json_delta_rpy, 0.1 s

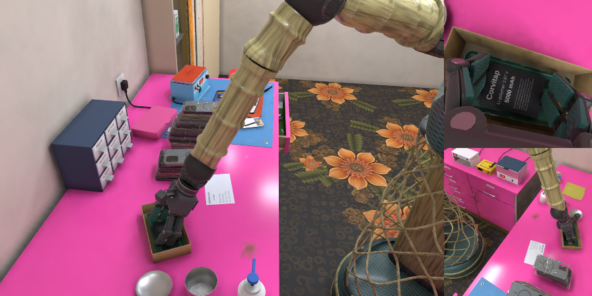R 874 -450 28, 49 -16 -85, -30 -95 0, 86. Camera 1152 179 795, -50 -64 -59, -79 61 1

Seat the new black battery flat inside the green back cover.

{"arm": {"grip": 0.88}}
